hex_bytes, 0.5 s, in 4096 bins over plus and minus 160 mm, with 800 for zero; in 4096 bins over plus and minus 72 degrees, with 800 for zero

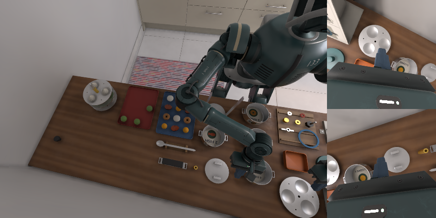R 275 710 -24, -12 86 -49, -97 0 24, 0. L 552 678 -66, 0 86 -50, -100 0 -1, 0. Base. Camera 833, -5 93 37, 100 6 0

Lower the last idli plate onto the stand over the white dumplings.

800800800800800800FFF800800800800800800FF683AA36825
